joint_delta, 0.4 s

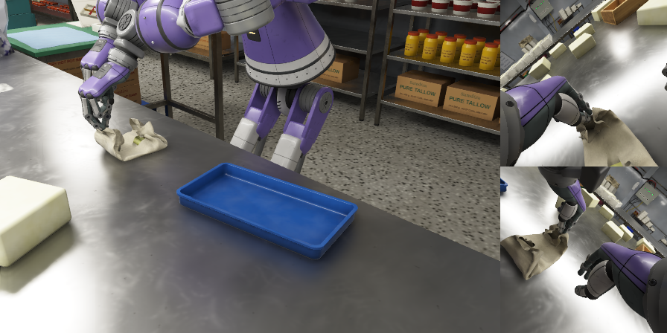R joints 60 54 -56 132 31 -74 51, 432 -136 94, 1 0 -100, 96 29 1, 21, tips 15 29 125, 24 65 126, 6 65 125, -10 40 66. L joints 104 25 -103 105 37 -74 93, 519 7 80, 2 0 -100, -100 2 -2, 0, tips 15 -40 125, 25 -49 125, 8 -49 126, -10 -43 56. Torso joints 446. Base. Camera 944 931 466, -62 -64 -46, -72 69 0

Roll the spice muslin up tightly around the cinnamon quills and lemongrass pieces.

R499500499499499500500501t500499500i500500500m500500500r500500500 L497520467708401343633500t502479492i497509496m497511495r500500500
